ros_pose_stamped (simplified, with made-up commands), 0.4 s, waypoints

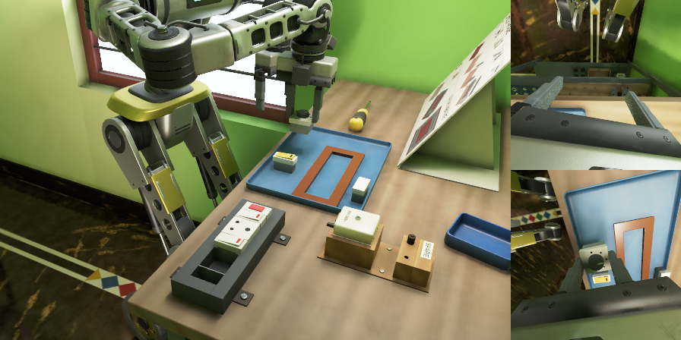R 428 -52 93, 0 0 -100, 97 26 0, 44. L 280 60 56, 0 0 -100, 0 100 0, 110. Camera 870 -801 470, -51 69 -51, 79 61 2
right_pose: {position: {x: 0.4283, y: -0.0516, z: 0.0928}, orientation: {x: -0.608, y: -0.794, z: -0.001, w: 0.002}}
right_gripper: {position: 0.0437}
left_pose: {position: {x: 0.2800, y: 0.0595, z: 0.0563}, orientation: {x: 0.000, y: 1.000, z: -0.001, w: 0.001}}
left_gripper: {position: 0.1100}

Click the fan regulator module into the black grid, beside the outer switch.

right_pose: {position: {x: 0.4812, y: -0.1850, z: 0.1094}, orientation: {x: -0.615, y: -0.789, z: 0.001, w: 0.002}}
right_gripper: {position: 0.0337}
left_pose: {position: {x: 0.2797, y: 0.0596, z: 0.0563}, orientation: {x: 0.000, y: 1.000, z: -0.001, w: 0.001}}
